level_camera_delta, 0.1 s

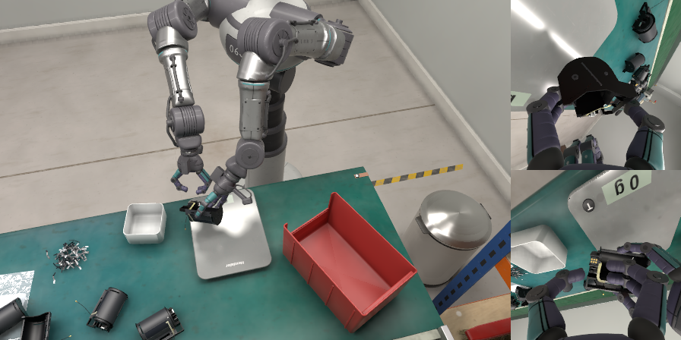R -142 744 519, 0 91 -42, 99 -6 -13, 20, tips 0 -16 84, 8 15 85, -8 15 85. L -109 755 478, -58 71 -40, -37 -66 -65, 51, tips 0 32 96, 8 -31 97, -8 -30 97. Camera 1613, 0 79 62, 100 0 0

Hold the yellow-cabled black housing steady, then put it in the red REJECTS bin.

R500503498500500500499t500500500i500500500m500500500 L500500500500500500485t500476495i500523496m500522496
